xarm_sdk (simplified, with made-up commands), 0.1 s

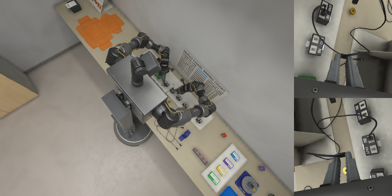R 440 -80 917, -31 47 -82, 93 -1 -36, 12. L 442 72 914, -32 -47 -82, -93 1 36, 12. Base. Camera -178 -281 2284, 25 21 -94, 77 -64 6
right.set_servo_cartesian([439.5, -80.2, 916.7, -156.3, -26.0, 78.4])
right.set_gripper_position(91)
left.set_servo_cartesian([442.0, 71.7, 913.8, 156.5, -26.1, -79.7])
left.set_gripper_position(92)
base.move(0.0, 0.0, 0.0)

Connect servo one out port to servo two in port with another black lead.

right.set_servo_cartesian([456.3, -81.0, 905.5, -156.5, -26.0, 78.8])
right.set_gripper_position(0)
left.set_servo_cartesian([457.9, 70.3, 903.7, 156.7, -26.0, -79.8])
left.set_gripper_position(0)
